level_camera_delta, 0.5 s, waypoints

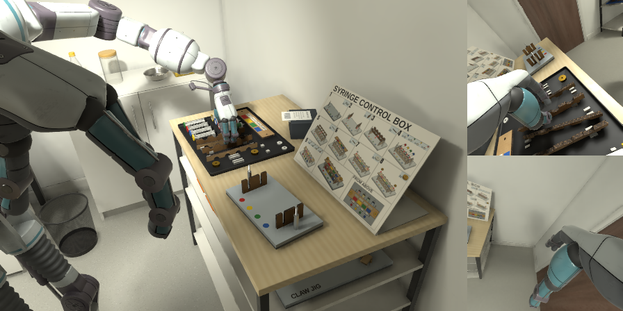R -145 196 240, 0 100 0, 99 0 -14, 119, tips 21 -14 152, 30 130 154, 6 130 155. L -73 675 1170, 0 100 0, -40 0 92, 15, tips 21 -40 153, 34 -75 155, 9 -76 154. Base. Camera 729, -4 54 84, 100 7 0

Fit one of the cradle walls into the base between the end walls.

R500499500 L501520501500500500499t500500500i499500500m500500499
